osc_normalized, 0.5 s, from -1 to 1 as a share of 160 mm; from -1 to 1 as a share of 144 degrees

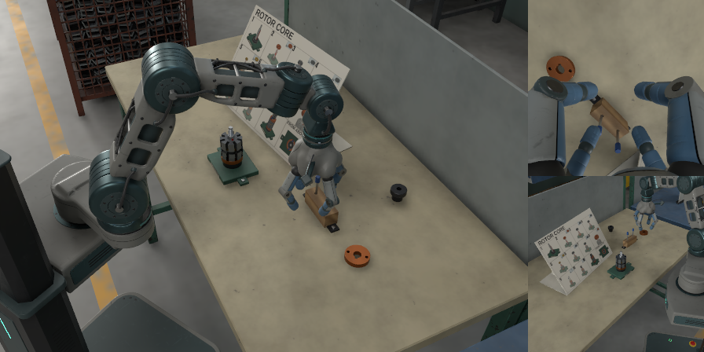R 332 -432 134, 0 2 -100, 41 91 1, 71, tips 0 -45 157, 45 0 157, 0 45 157, -45 0 158. Base. Camera -470 -881 1024, 60 43 -67, 58 -81 0

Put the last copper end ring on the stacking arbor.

[0.042, -0.670, -0.287, -0.001, -0.001, -0.127, 0.10, 0.000, 0.000, 0.000, 0.000, 0.000, 0.000, 0.000, 0.000, 0.000, 0.000, 0.000, 0.000, 0.000, 0.000, 0.000]
